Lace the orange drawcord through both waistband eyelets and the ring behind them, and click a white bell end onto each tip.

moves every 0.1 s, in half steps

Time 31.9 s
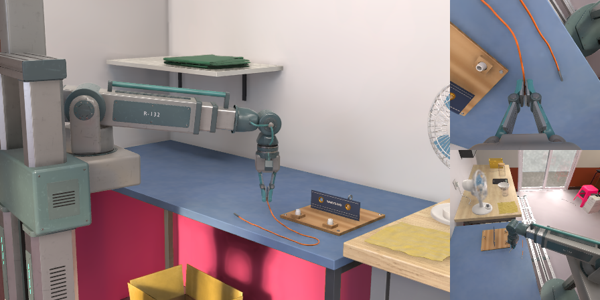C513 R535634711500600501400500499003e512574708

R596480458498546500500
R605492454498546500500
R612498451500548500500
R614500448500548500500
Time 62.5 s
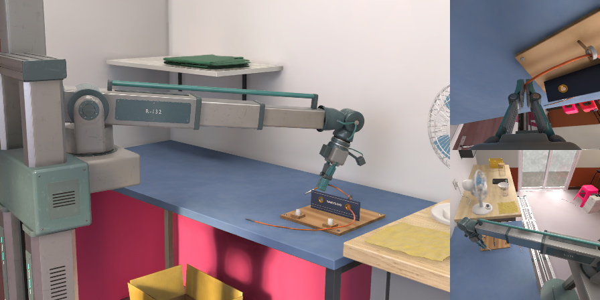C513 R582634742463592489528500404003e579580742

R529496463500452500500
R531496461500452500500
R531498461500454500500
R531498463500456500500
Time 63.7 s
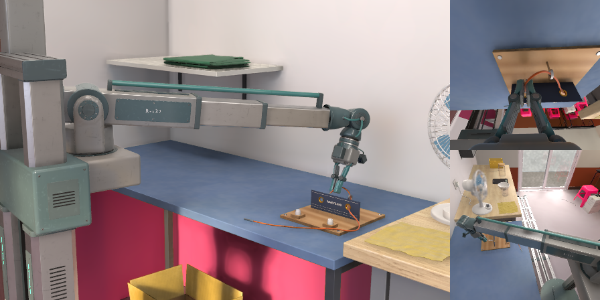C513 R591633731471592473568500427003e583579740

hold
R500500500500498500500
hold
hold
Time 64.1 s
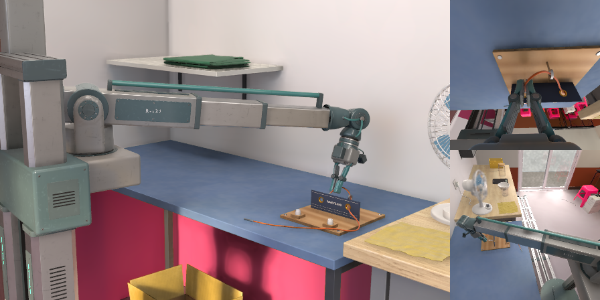C513 R591633731471592473569500427003e583579740

hold
R495500495
R492500489
R487500484502500498500
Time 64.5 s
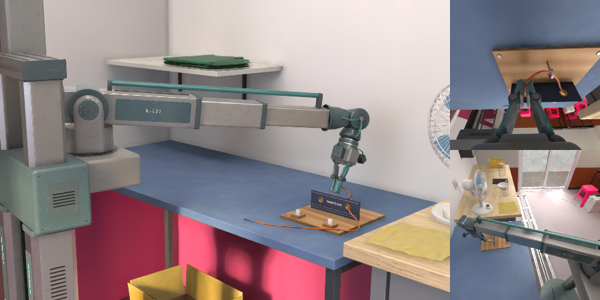C513 R590633730472592473569500428003e582579740

R482500481503500495500
R478500480512500487500
R475498478520502480500
R475498477527502472500
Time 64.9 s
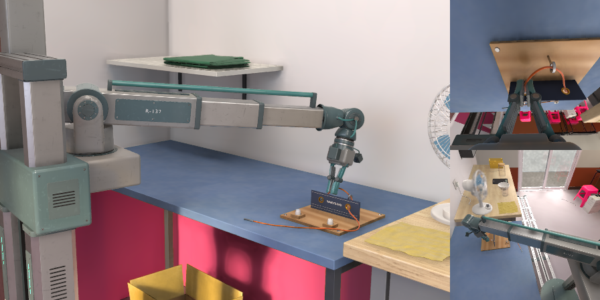C513 R587633727477595478569500427003e576577734

R475500477529500470500
R477504478527500470500
R478508480525500472500
R480510484520500478500
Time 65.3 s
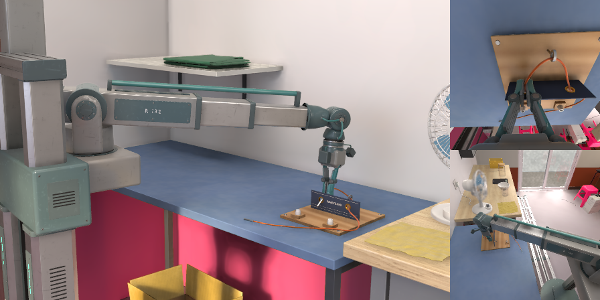C513 R583634724491599492569500427003e562575723

R485510487513500485500
R490508492
hold
hold
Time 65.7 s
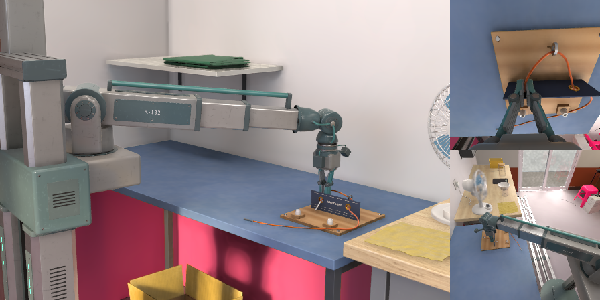C513 R581635722500600499569500427003e556576719

hold
R500500500500500500537
hold
hold
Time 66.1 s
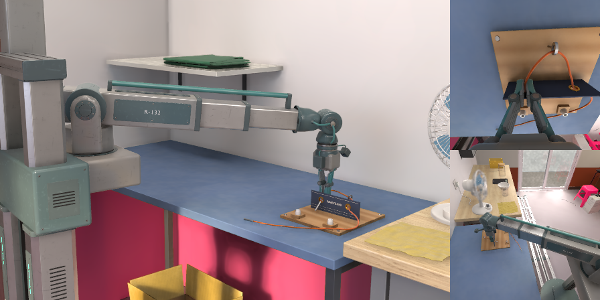C513 R581635722500600499569500427005e556576718

hold
hold
hold
hold
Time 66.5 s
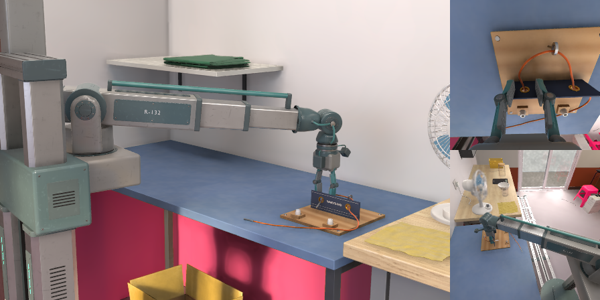C513 R581635722500600500569500427040e556576718

hold
R500498500
R500490500
R502480502
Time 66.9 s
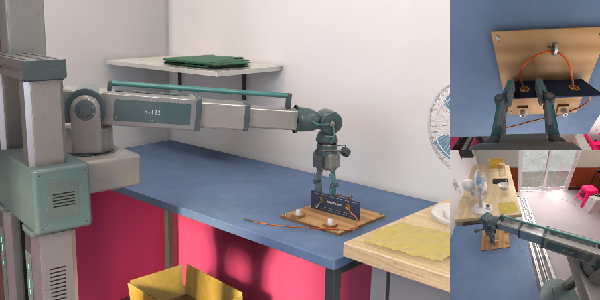C513 R581635722500600499569500427040e556576718

R502466502
R500456502498500502500
R493460495493500507500
R485472485485500515506
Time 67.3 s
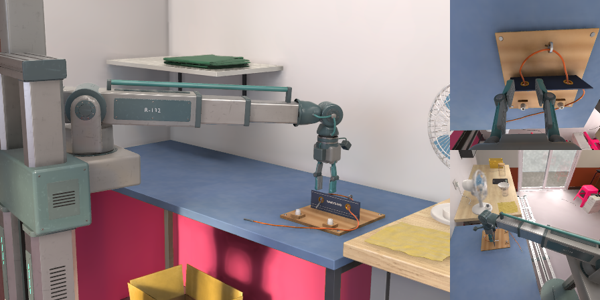C513 R581629722499600499569500427040e557571719

R475488477477500525500
R470496471471500530500
R472500473475500528500
R477500478480500522500
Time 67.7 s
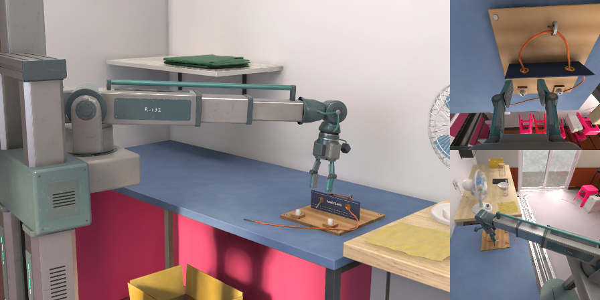C513 R576627718484598485569500427046e561571722

hold
hold
R498500498
R500500500498500500500
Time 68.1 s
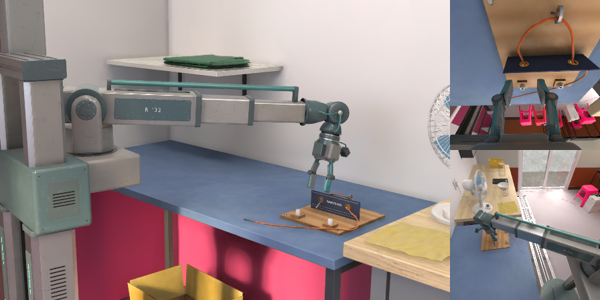C513 R575627716479596480569500427046e562571723

hold
R500500500
hold
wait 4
R500504498507496494476
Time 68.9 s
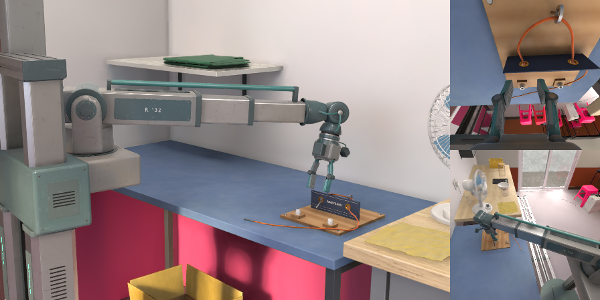C513 R575627716479595479569500427046e562571724

R499508496512490489500
R499510494519484482500
R499514494524480477500
R499518494527478474500
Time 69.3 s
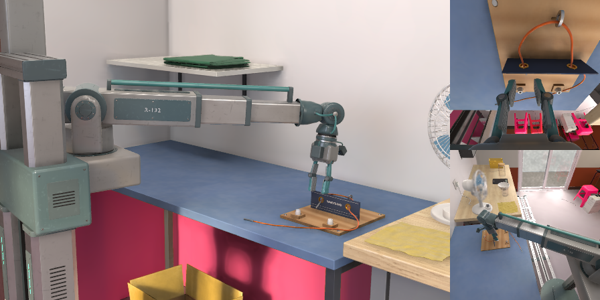C513 R575629715488598487574500433028e557571719

R499526494530478476500
R501540496521484483500
R502550500
R502550502
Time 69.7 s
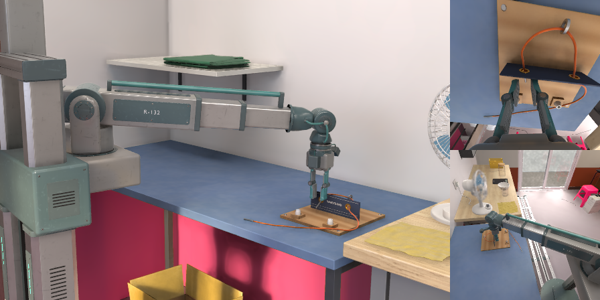C513 R575635715499600499580500440022e550576712

R502540502502498498500
hold
R500510500
hold
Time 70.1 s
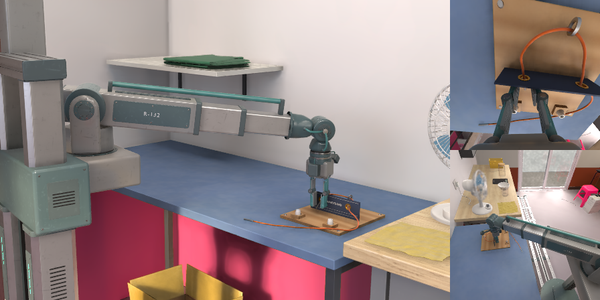C513 R575640715500600500581500441022e550580712

R500500500500500500478
R500500500
hold
hold
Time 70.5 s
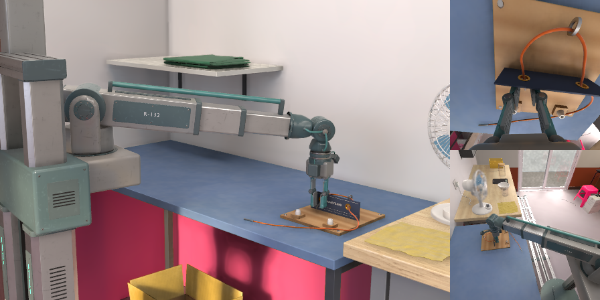C513 R575640715500600500581500441015e550580712

hold
hold
hold
hold
R499500494500496500500
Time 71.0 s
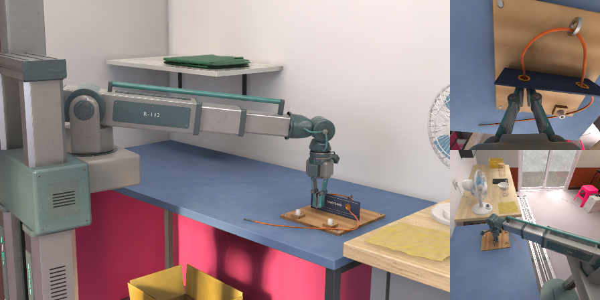C513 R575640715500600500581500441005e550580712

R499500486502490500500
R499502474504480499500
R496504462505470497500
R495506454505462497500
